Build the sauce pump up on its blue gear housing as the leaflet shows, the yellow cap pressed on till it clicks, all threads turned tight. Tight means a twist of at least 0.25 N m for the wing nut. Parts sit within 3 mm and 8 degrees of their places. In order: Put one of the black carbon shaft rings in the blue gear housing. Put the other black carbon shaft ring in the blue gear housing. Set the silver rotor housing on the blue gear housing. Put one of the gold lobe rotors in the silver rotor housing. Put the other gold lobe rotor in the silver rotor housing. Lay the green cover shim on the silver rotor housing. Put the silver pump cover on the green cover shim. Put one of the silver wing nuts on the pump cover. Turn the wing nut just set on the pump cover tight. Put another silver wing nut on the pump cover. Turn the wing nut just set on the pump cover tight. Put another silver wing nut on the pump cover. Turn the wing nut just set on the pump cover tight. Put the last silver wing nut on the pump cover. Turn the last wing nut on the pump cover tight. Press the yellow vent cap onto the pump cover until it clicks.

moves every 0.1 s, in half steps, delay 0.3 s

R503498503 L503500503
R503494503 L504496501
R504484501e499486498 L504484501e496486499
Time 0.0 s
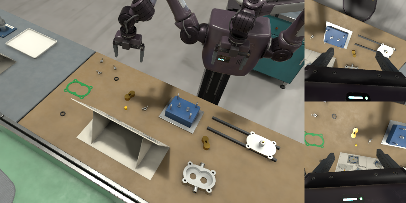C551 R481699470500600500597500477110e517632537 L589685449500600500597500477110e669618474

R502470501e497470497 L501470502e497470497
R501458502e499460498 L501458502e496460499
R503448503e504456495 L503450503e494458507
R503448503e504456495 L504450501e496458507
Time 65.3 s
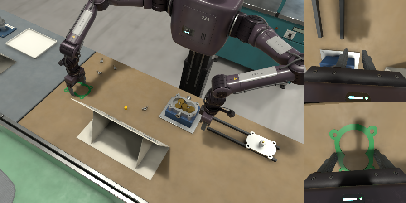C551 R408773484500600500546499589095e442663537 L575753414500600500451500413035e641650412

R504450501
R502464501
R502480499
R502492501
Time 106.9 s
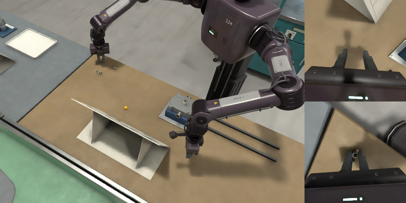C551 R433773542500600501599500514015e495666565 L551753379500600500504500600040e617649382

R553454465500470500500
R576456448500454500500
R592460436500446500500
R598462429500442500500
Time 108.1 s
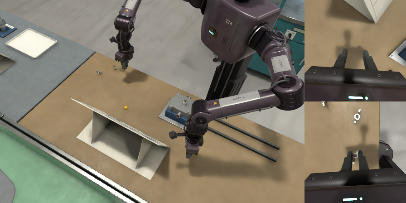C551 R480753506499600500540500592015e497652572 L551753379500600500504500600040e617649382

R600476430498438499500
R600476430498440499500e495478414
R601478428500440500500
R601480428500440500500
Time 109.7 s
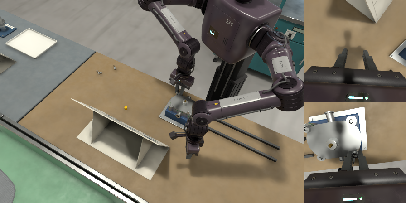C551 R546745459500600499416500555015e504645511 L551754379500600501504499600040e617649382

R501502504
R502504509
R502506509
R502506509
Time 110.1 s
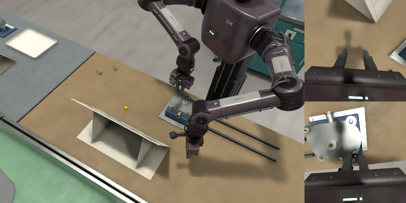C551 R546745458500600500416500555015e504645511 L552754378500600501504499600040e617649382

R502508507
R501510504
R501508502500524500500
R502504501500566500500
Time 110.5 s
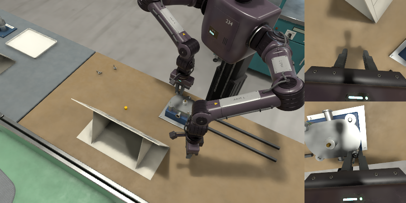C551 R546747459500600500416500555015e504646511 L552753379500600501504499600040e617649382

R502504501500596500500e496524501
R502504501500606500500e504504495
R502504501500606500500
R502504501500606500500e498508499
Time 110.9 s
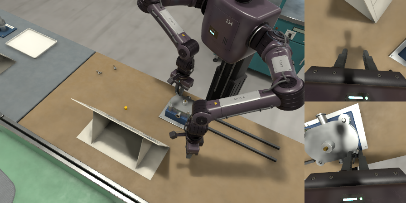C551 R546748460500600500438500579015e503649512 L552753379500600500504500600040e617649382

R502500501500582500500e503490497
R502496501500540500500
R502492501500512500500
hold
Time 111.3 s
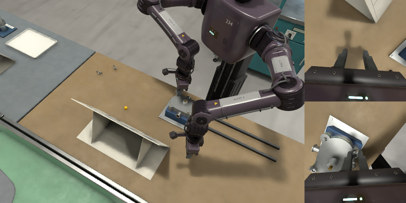C551 R546748460500600500511500599015e504648511 L552753379500600501504499600040e617649382

hold
R502492501498500499528
hold
hold
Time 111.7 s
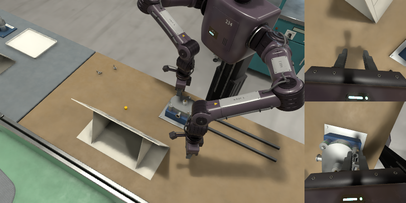C551 R546748460500600501521499598015e504648511 L551754378500600501504499600040e618649382

hold
hold
hold
hold
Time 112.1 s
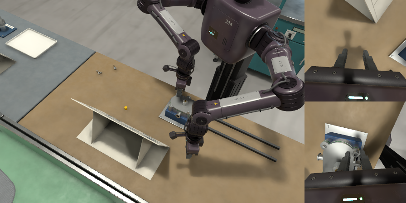C551 R546747459500600500521500598041e504647511 L552753378500600501504499600040e618649382

R500494506
R497486512
R478488521500494500500
R462496533500490500500
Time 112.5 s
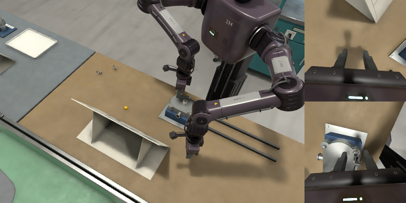C551 R546746460500600500521500598043e503647512 L551754378500600501504499600040e617649382

R475500545500488500500
R499500549500486500500
R527500538500486500500e498494506
R548500521500488500500
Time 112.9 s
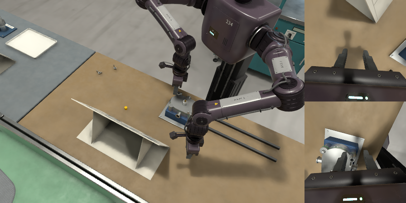C551 R541745466500600500515500599043e500646519 L552754378500600501504499600040e617649382

R556498499500486500500
R553498481501486498500
R529500462501486498500
R500500454500486500500
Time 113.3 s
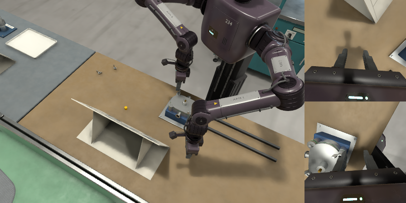C551 R550745469500600500503500600043e501645517 L551754379500600501504499600040e617649382

R469500461500486500500
R446500477500488500500
R439500502498488499500
R446498525498488501500e483486541
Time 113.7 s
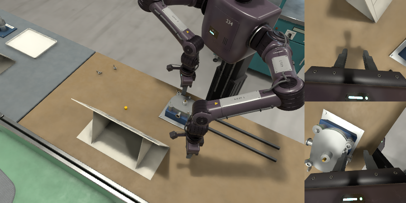C551 R549745462500600501494499600043e504645511 L552753378500600501504499600040e617649382

R469498543499488502500
R496498551500488500500
R525500544500486500500
R547500532500486500500
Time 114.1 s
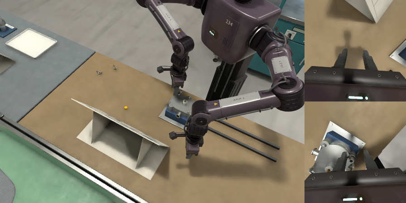C551 R539745465500600500484500599043e501643519 L551754378500600501504499600040e617649382

R554500507500486500500
R552500485502486499500
R531498463501486498500
R504498454500486500500
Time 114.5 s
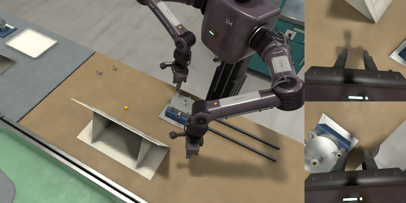C551 R546746470500600500475500597043e501643518 L551753379500600500504500600040e617649382

R475500456498486499500e510494486
R450500470498488499500e497488510
R439498494498488499500
R449500519498488499500
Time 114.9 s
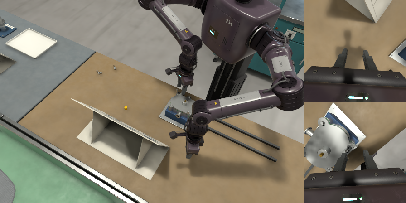C551 R546746461500600501463499593043e505643511 L552754378500600501504499600040e617649382

R470500542500488500500
R492498552500486500500
R522498548499486502500
R544500537499488502500
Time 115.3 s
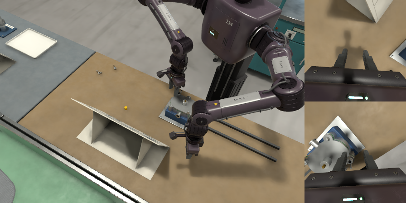C551 R537746463501600500456500590043e501641518 L551754378500600501504499600040e617649382

R553500510502486501500
R549500487502486499500
R530500465501486498500
R509500451499486498500
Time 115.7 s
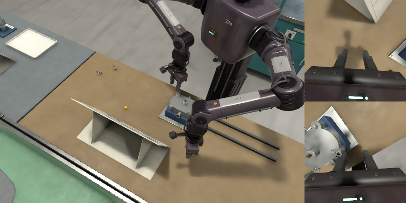C551 R544746470500600500447500585043e502641518 L551753379500600500504500600040e618649382

R480498451498486499500
R457498461498488499500e505490497
R446498485500488500500
R452500516500486500500
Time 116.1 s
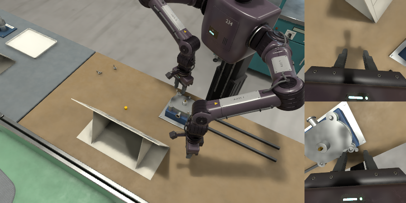C551 R546746461500600500439500579043e505641512 L552753379500600501504499600040e617649382

R469500539499488502500
R490498551499488502500
R517498552500486500500
R540500542500486500500
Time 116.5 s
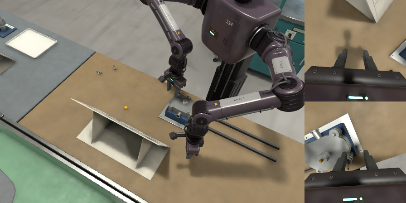C551 R536746461500600500431500573043e503639517 L552754378500600501504499600040e617649382

R551500518500486500500
R550500491500486500500
R530500465501488498500
R510500449501486498500
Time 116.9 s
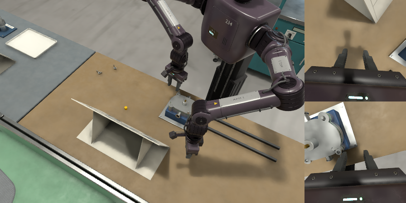C551 R543746469500600499424500565042e502638518 L551753379500600500504500600040e617649382

R485498450500486500500
R467498462498488499500
R484502483
R512508503e507498489 L499498504
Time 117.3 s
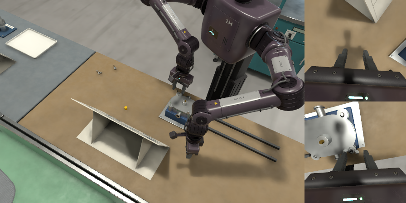C551 R543746459500600500417500556043e506639511 L552753378500600501504499600040e617649382

R522508510e508500488
R518508509e502506492
R512506508e502510494
hold
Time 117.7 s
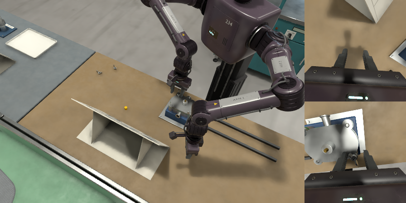C551 R544748458500600500417500555043e507639510 L551754378500600501504499600040e617649382

hold
hold
hold
hold
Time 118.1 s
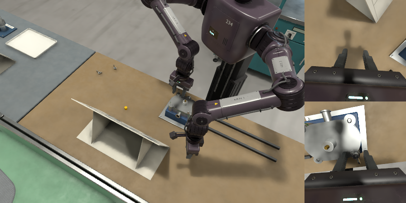C551 R545749459500600500417500555043e507640509 L552754378500600501504499600040e617649382

R501498504
R498498506
hold
hold
hold
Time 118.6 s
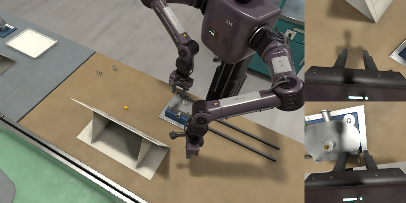C551 R545748459500600500417500555043e507640510 L552754378500600501504499600040e617649382

R505500505500486500500
R507500506502476501460
R505498505500482500460
R503498503500494500460
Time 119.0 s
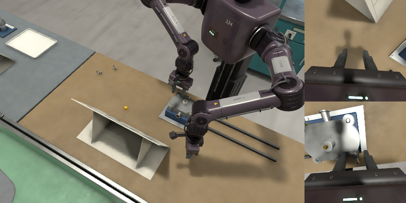C551 R546749460500600500413500549043e507639509 L551754378500600501504499600040e617649382

hold
R501500502500500500473
hold
R501498502500506500500
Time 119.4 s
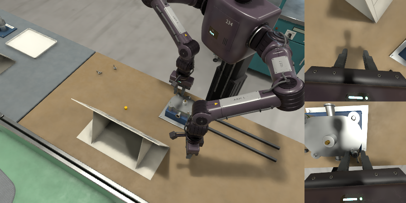C551 R546748460500600501411500545016e507639509 L552754378500600501504499600040e617649382

R501498502500538500500
R501498502498574501500
R501498502498588501500
R501498502500590500500e491524504
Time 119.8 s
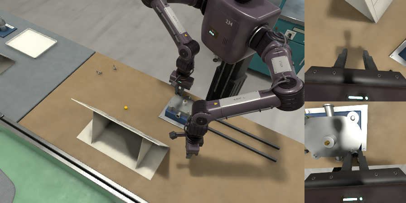C551 R546748460500600501421500562015e507640509 L551754378500600501504499600040e617649382

R501498502500590500500
R501498502500592500500
R501498502500592500500
R501498504500592500500e495518505
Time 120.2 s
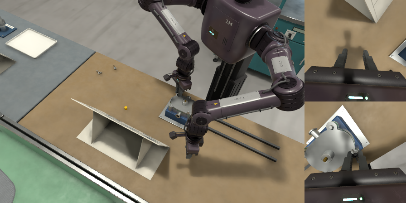C551 R546749460500600500478500598015e505645510 L552754378500600501504499600040e617649382

R501500504500592500500e497506503
R501500504500586500500e500496500
R501500504500554500500
R501500504500522500500
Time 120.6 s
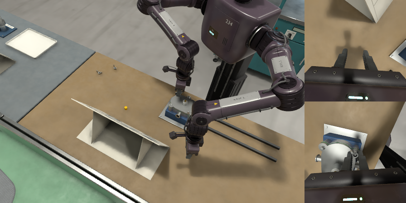C551 R546749460500600500544500590015e503649511 L552754378500600501504499600040e617649382

hold
hold
R501500502500504500525
hold
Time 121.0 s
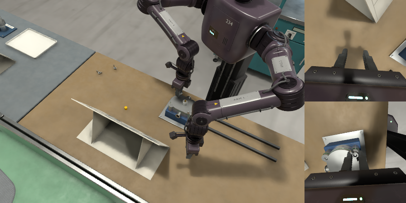C551 R546749460500600500557500582016e503649511 L552754378500600501504499600040e617649382

hold
hold
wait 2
R499498504
hold
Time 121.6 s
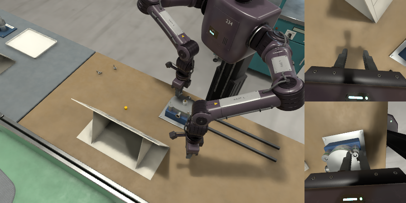C551 R546749460500600500558500582034e503649511 L552754378500600501504499600040e617649382

R501496504
R501486502
R499474504
R494470509
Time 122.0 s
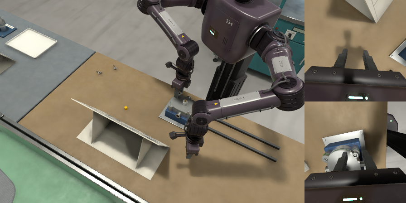C551 R546748460500600500558500581041e503649511 L552754378500600501504499600040e617649382

R486474515
R470484525
R455492537
R441496548e476488566
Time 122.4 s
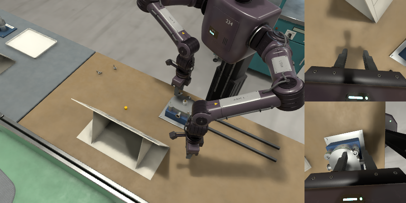C551 R544743461500600500559500581041e502646514 L552754378500600501504499600040e617649382

R431500556500502500500e478490575
R421504563e478496587
R410506571e482500597
R407510576500502500500e490500599
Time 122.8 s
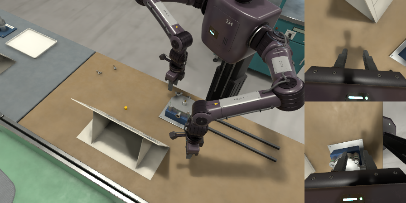C551 R532742470500600500559500581041e497644528 L551754378500600501504499600040e617649382

R405512576e496504596
R405514576
R405516576499502502500
R405518576
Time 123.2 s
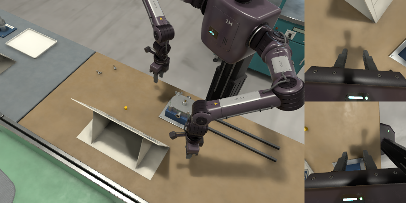C551 R511745486501600500560500580041e495644551 L551754379500600501504499600040e618649382

R405518576502502501500e511510559
R405520574502502501500e511506544
R408522572e510522540
R410524571500502500500e508530533
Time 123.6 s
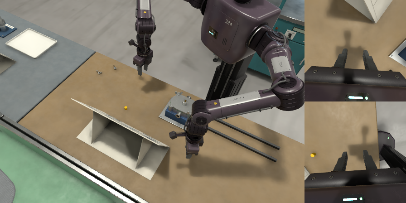C551 R490748502501600500561500579041e497647569 L551753379500600501504499600040e617649382

R415526568e506524524
R423528562499502502500e503528513
R434528552
R447526542
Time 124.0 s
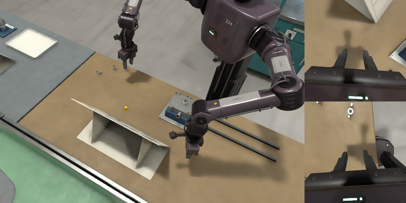C551 R470754518501600500562499578041e499651577 L551753379500600500504500600040e617649382

R461524531
R476524518
R489520511
R496510505
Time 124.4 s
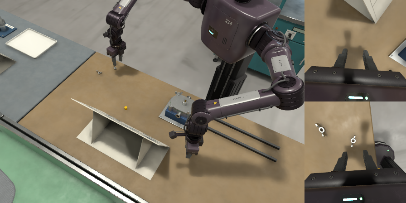C551 R457761527501600500562500578041e499656578 L551753379500600500504500600040e617649382

hold
R504498501500502500500
hold
R502502499
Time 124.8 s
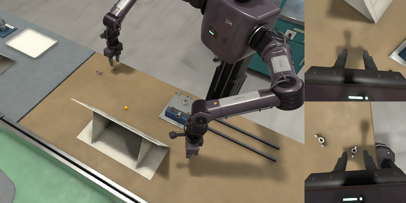C551 R455764529500600500562500578041e499657577 L551753379500600500504500600040e617649382

R504516495
R505532491
R504538493499498502500
R502536499499500502460
